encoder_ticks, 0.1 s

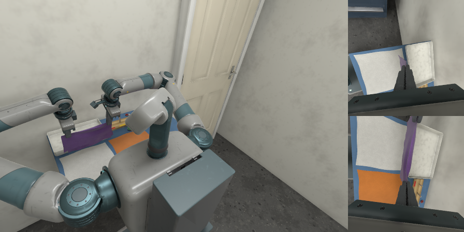R joints 103 19 -81 120 -92 100 10, 518 -13 985, 32 0 -95, 95 0 32, 3. L joints 102 45 -79 130 90 -97 -5, 519 189 983, 32 -1 -95, 95 0 32, 2. Torso joints 579. Base. Camera -258 259 1620, 59 -57 -57, -62 -77 14
3216,2259,1132,3410,1006,3182,2165,3,3208,2559,1147,3532,3070,940,1991,2,579,0,0,2048

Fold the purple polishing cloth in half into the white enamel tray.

3218,2229,1112,3347,967,3163,2132,2,3197,2589,1143,3490,3036,951,1916,0,580,0,0,2048
